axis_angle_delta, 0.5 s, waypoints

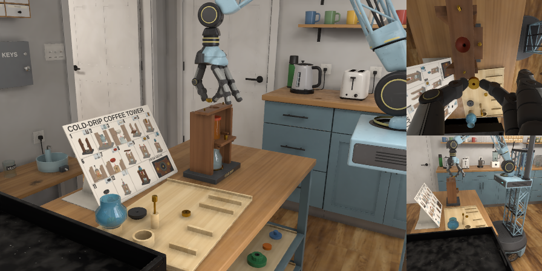R 673 85 1133, -2 2 -100, -99 14 2, 22, tips 0 -25 176, 30 103 174, 0 21 178, -30 94 176. Camera 105 1268 1358, 43 -86 -28, -89 -45 1

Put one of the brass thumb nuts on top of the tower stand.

position: 1.4 -15.2 2.6; rotation: -0.08 -0.02 -1.00 3.7; gripper: 0.8; thumb: 0.0 0.8 -0.3; index: 0.0 0.5 -0.3; middle: 0.0 -1.1 -0.4; ring: 0.0 0.0 0.0
